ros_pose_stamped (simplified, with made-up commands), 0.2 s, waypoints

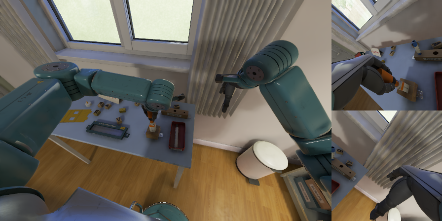R 565 -107 247, 0 0 -100, 100 0 0, 96, tips 15 -12 123, 21 106 124, 4 106 125. L 468 184 157, 0 0 -100, -56 -83 0, 20, tips 14 -28 124, 24 -63 125, 6 -63 125. Base. Camera 167 23 547, 66 20 -73, 29 -96 0
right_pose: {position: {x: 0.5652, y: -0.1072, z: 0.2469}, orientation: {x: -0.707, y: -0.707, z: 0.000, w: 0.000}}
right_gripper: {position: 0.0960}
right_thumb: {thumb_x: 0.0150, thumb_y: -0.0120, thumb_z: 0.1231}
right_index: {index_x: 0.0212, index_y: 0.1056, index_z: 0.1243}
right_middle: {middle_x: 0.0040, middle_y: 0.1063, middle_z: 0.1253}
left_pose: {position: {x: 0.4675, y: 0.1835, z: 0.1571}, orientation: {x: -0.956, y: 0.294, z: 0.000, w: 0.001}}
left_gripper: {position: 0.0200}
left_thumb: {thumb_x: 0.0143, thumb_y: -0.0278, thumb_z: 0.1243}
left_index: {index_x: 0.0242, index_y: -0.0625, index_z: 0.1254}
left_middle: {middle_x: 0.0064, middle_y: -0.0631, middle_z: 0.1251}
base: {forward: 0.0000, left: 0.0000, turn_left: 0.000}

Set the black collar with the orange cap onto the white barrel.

right_pose: {position: {x: 0.5652, y: -0.1074, z: 0.2472}, orientation: {x: -0.707, y: -0.707, z: 0.000, w: 0.000}}
left_pose: {position: {x: 0.4675, y: 0.1835, z: 0.1511}, orientation: {x: -0.956, y: 0.294, z: 0.000, w: 0.001}}
left_gripper: {position: 0.0048}
left_thumb: {thumb_x: 0.0169, thumb_y: -0.0478, thumb_z: 0.1183}
left_index: {index_x: 0.0222, index_y: -0.0520, index_z: 0.1221}
left_middle: {middle_x: 0.0065, middle_y: -0.0540, middle_z: 0.1218}
base: {forward: -0.0001, left: 0.0000, turn_left: 0.000}
